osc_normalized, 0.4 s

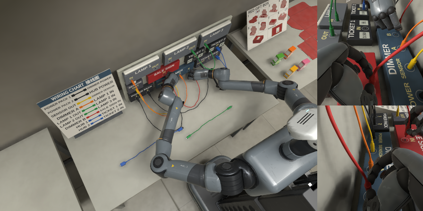R 721 -94 46, 79 6 -62, 10 97 23, 0, tips 16 34 107, 25 55 110, 6 45 63, -14 43 56. L 719 97 151, 78 -1 -62, -16 96 -21, 0, tips 16 -34 108, 25 -56 109, 6 -45 64, -14 -43 57. Base. Camera 122 504 1279, 37 -22 -90, -50 -86 0

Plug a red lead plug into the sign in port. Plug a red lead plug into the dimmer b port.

[0.042, 0.000, -0.010, 0.000, 0.000, 0.000, 1.00, 0.000, 0.000, 0.000, 0.000, 0.000, 0.000, 0.000, 0.000, 0.000, 0.000, 0.000, 0.000, 0.040, 0.004, -0.003, 0.000, 0.000, 0.000, 1.00, 0.000, 0.000, 0.000, 0.000, 0.000, 0.000, 0.000, 0.000, 0.000, 0.000, 0.000, 0.000, 0.000, 0.000, 0.000]
